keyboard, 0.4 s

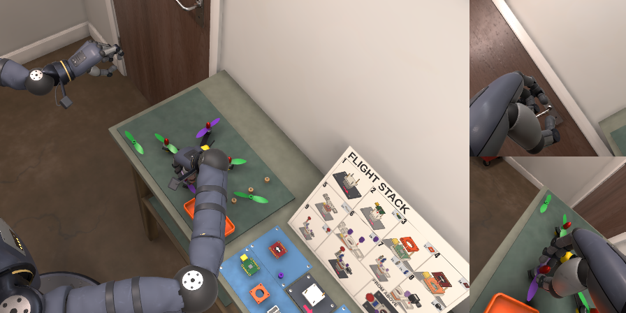R -64 1182 686, 0 100 0, -59 0 81, 17, tips 15 31 124, 24 62 125, 6 63 126, -10 40 66, -21 39 60. L -262 1036 966, 68 58 44, -49 81 -32, 10, tips 18 -29 106, 18 -65 108, 6 -44 74, -10 -40 66, -21 -39 60. Camera 1246, 5 84 54, 100 -6 0

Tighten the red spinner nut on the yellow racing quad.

R> d1 f1 w2 q43
